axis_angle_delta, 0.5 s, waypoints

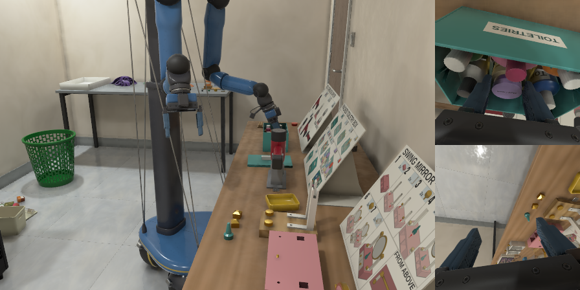R 325 -527 1011, 27 -34 -90, 76 65 -2, 94. L 418 187 836, 39 15 -91, -34 94 1, 54. Base. Camera 925 -1471 1336, -43 85 -31, 89 45 -1

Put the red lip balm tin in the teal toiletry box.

right position: 0.0 0.0 0.0
left position: 0.0 0.0 2.8; gripper: 6.4
base: 0.0 0.0 0.0
